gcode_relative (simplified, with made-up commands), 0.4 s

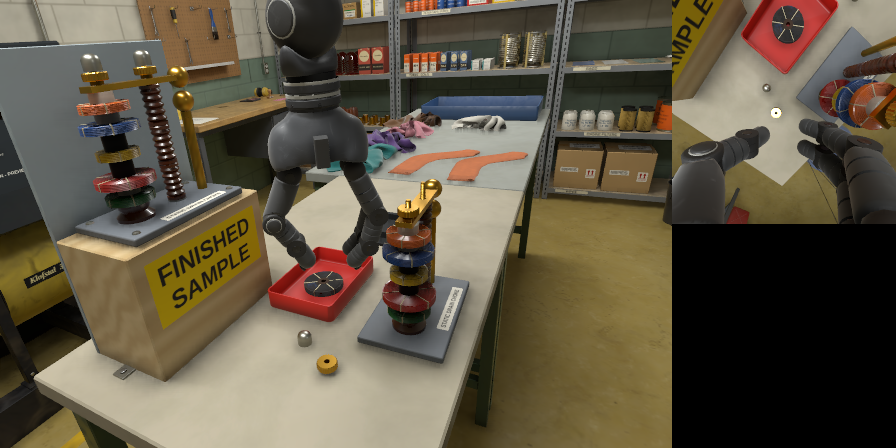R 624 -425 1064, -1 -1 -100, -98 -21 1, 36, tips 0 -30 176, 15 28 177, -15 29 178. Base. Camera 560 30 1306, 11 -91 -41, -99 -8 -8

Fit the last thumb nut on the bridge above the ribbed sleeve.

G91 G1 X16.7 Y12.7 Z-79.5 A0.3 B0.3 C11.7 S36.3
